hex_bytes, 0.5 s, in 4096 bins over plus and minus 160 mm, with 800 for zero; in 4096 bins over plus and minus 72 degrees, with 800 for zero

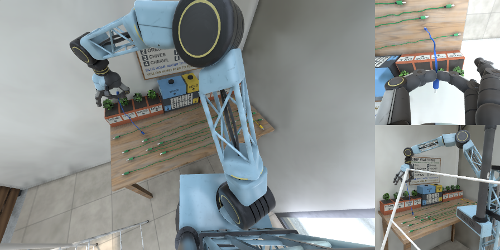R -392 476 541, -12 98 16, -96 -8 -26, 0, tips 0 -13 158, 30 94 176, 0 8 160, -30 95 176. Base. Head -2 54. Camera 1605, 0 81 59, 100 0 0

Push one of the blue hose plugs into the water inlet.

A16320C447E083F7AFFFF8007F4801800800800800800801800800800800800800800800
